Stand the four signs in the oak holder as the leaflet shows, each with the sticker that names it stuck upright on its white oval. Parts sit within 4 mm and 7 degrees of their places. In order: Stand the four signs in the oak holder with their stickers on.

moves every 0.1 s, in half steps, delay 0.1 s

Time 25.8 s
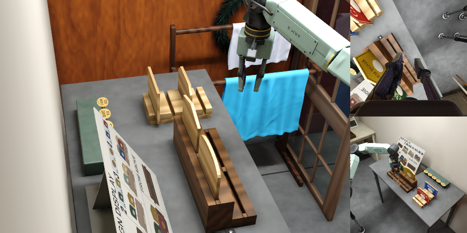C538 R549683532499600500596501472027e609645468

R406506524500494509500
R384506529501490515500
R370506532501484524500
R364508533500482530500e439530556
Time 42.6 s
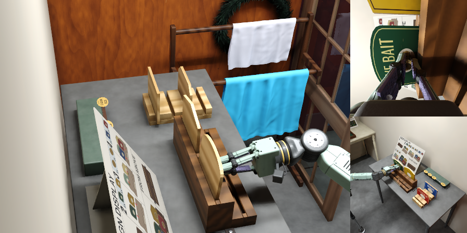C538 R530714482405520478519598504013e659717443

R502486499509498461500
R500480500509498461500
R497468511508500471500
R496458527
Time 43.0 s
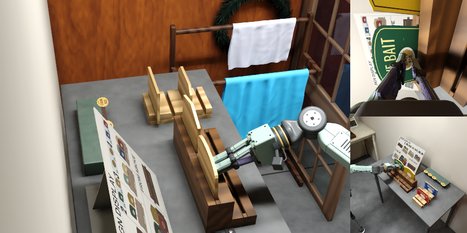C538 R530710482414546479545589511013e651698440

R510450540500500496500
R529444555
R537442562500500496500
R531442565501500493500
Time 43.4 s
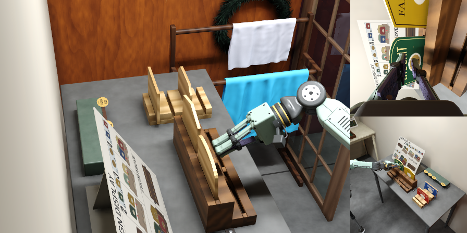C538 R533700492415549480548587511013e644689440

R507442566503500489500e435432518
R480444565503500489500e420428528
R444444565502500487500e401428543
R414446565503500485500e386436559
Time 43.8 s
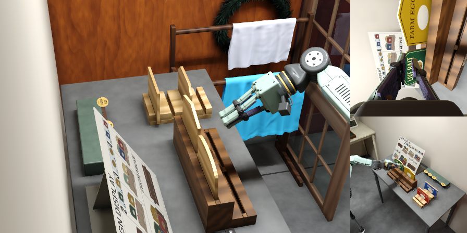C538 R533687505419556481554583513013e628675446

R391462559504500482500e384448572
R383482548505502484500e399470571
R375508533505502484500e410488569
R373534521503502485500e415504571
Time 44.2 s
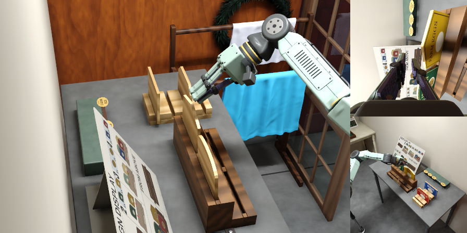C538 R511681517427566483565575515013e605667461

R375558511503500485500e424520567
R386576503503500485500e437532560
R398594499503502485500e441540560
R415608497504502487500e455548548
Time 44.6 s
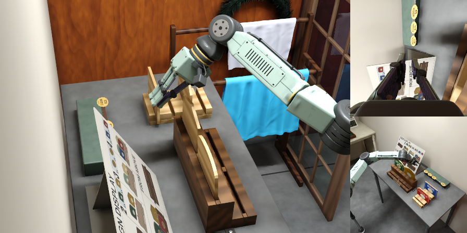C538 R486693519437576485574565517013e590672475

R431614493503500489500e463552542
R448608491502500495500e475552529
R464592492501500497500e483546520
R477570491e489532510
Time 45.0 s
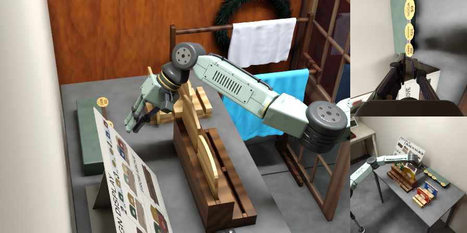C538 R473713519443581487579559518013e585680482

R488540495
hold
hold
hold
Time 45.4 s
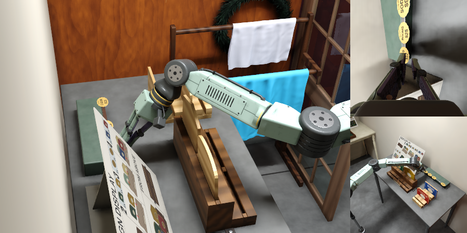C538 R470722518443581487579558518013e584685483

hold
hold
R499502498
hold
hold
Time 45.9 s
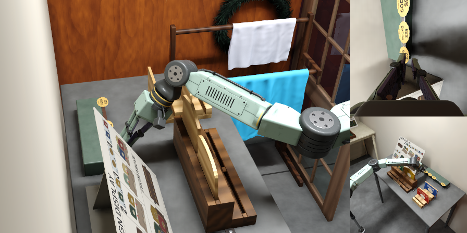C538 R470723518443581487579558518013e584685483

hold
R487514498
R477530494498500501500
R475534495
R483524498
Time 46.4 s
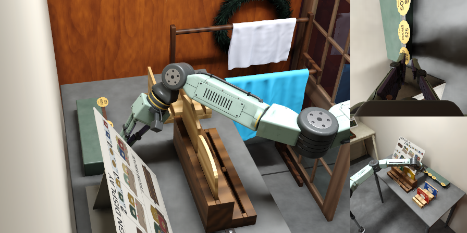C538 R467727517443581487579559518013e582687486

R489512497
R490504498
R493496499
R496490500500500500495
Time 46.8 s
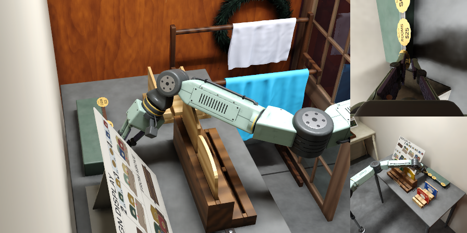C538 R464729517443581487579559517013e581688487

hold
hold
R497500499
hold
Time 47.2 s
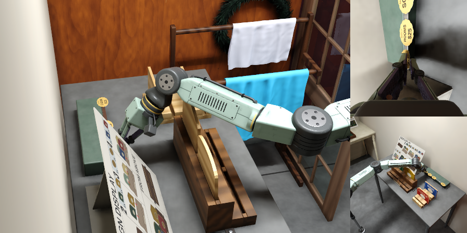C538 R464728517443581487579559517006e581687488

R497504499
R497508499500500500494
hold
hold
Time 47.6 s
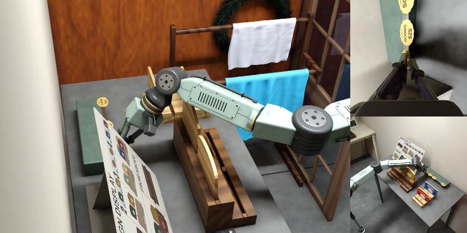C538 R464728517443581487579559517003e581687488

hold
hold
hold
R497506499497500499500
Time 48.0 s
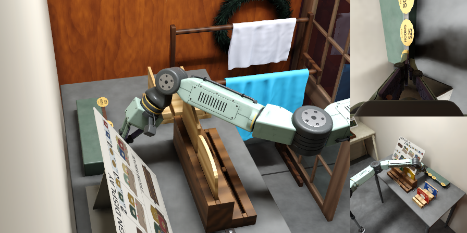C538 R464728517443581487579559518000e581687488

R497506499489506497500
R496504500479510495500
R498504501482510496500
R500504500495504498500
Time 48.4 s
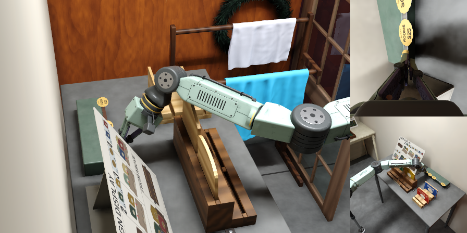C538 R463727517444581482581558510002e580686491

R499504498521492505500
R500502496539482509500
R500502496533486508500
R498500496513492502500
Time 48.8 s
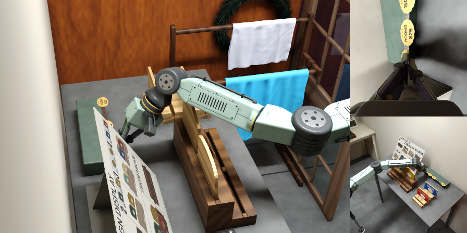C538 R464727516441581491577559524002e582690486

R498500501492500497500e496484509
R498498501479508495500
R498498501485506497500
hold
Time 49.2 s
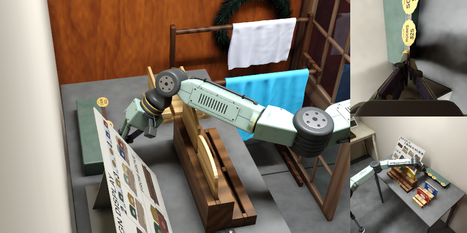C538 R464727517443581488579559519000e581687488

hold
R500502500487506498500
R499504503478512496500
R498504501482510496500
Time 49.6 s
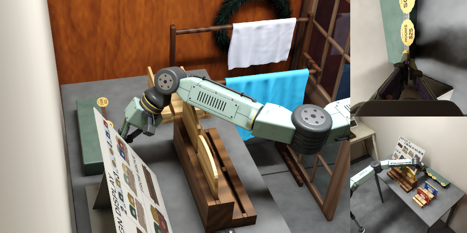C538 R464727517444581484580558513001e580686490

R500504500495504498500
R501504497521490505500
R500504496540480508500
R500502496533486508500
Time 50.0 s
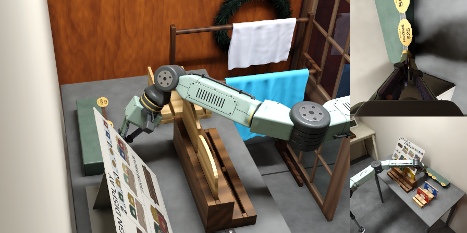C538 R464728517443581484579559515001e580686489

R499500498513494504500
R498498501493502499500
R498498501482508496500
R498498501485506497500
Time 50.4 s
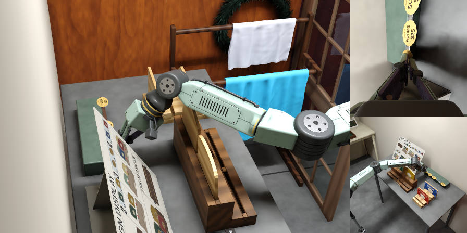C538 R464727516442581490578559522001e581688488

hold
hold
R497500499490512498500
R497504499482524496500
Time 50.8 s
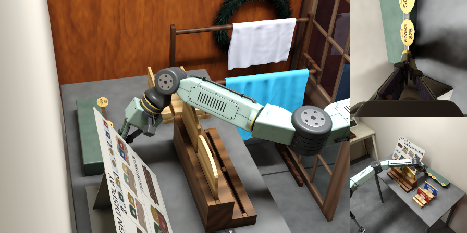C538 R464728517443581487579559518000e581687488

R497504499485522497500
R497504499
R497502499513480504500e500500500
R497502499531454508500
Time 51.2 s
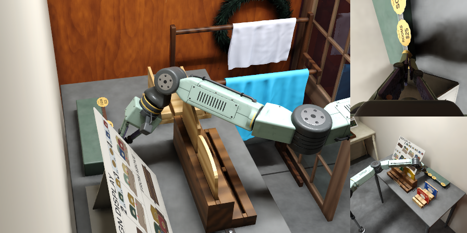C538 R463727516443581487581558506002e581687489

R497502499529460508500
hold
R497500499497506499500
R497500499485522497500
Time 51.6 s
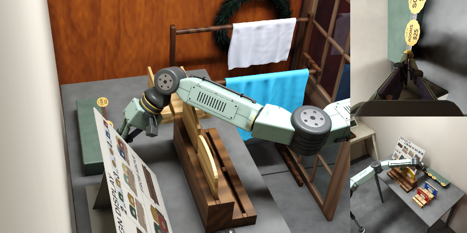C538 R463727516443581487575558531003e581688489

R497500499486518498500
hold
hold
R502500499500500500500
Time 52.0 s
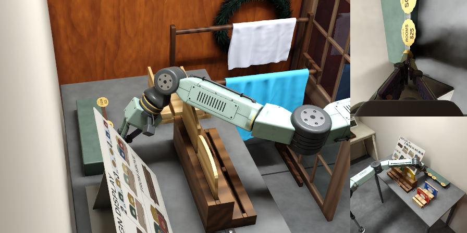C538 R463727516443581486579559518001e581687489

R504498500
R503498501
hold
hold
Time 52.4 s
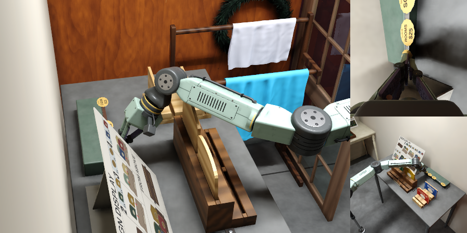C538 R464727517443581486579559518000e581687489

R504494500
R505492502
R505492502
hold
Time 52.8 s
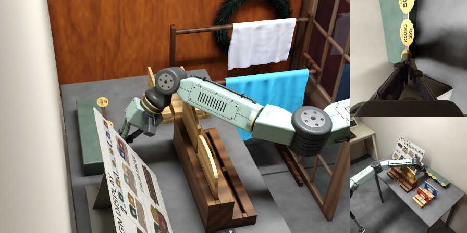C538 R464728517443581486579559518000e581687488

hold
R507488501
R508484503
R507484501
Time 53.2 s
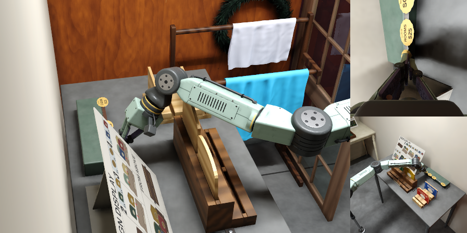C538 R464728517443581487579559518000e581687488

hold
hold
hold
R504496500
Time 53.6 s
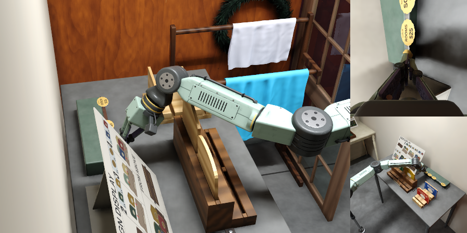C538 R464727517443581487579558518000e581687487

R505510502500498500508
R501516502
hold
hold
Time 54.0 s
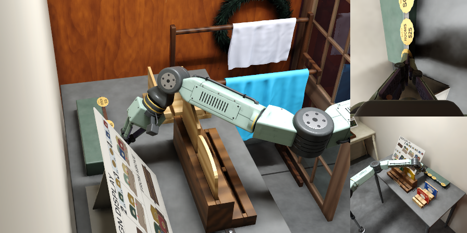C538 R465727517443581486579559519006e581688487

hold
hold
hold
R507498501500500500507
R513498502e503492489
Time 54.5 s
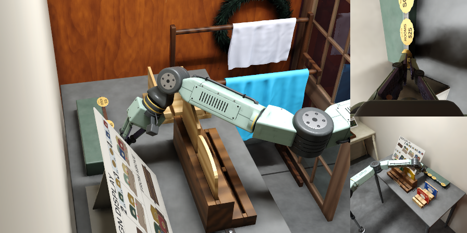C538 R466727517443581486579559519007e582688487

R511502503
R506506503
R498510501
R492508497
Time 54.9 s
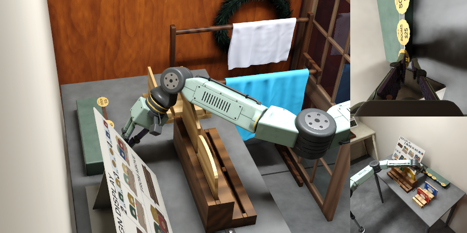C538 R467728518443581486579559519013e582688486

R490504498
R492500497
R493496499
R496492500
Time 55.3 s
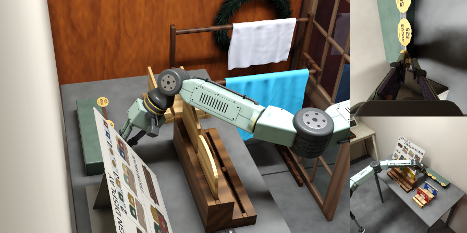C538 R465729517443581486579559519013e581688487

R498492501
R498496501
hold
R500498500500500500494
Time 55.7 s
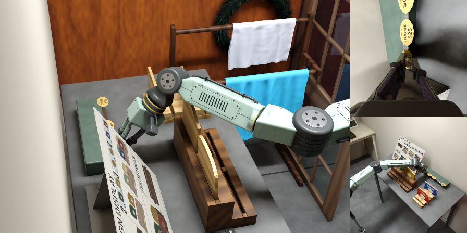C538 R465728517443581486579559519013e581687487

hold
R500500500
hold
hold
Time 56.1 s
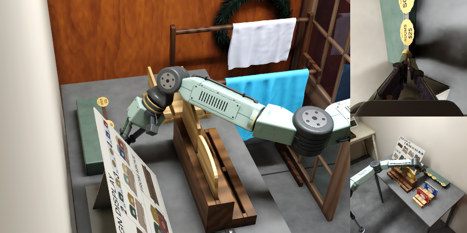C538 R465727517443581486579559519004e581687487

R497504499
R497506499
hold
hold
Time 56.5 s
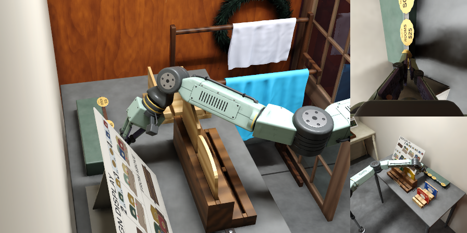C538 R465728517443581486579559519004e581687488

hold
hold
hold
R500500500500500500495
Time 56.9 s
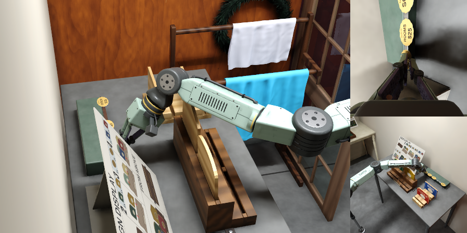C538 R465728517443581486579559519004e581688488

hold
R500500500500498500500
R500500500513490502500
R501498497523484506500
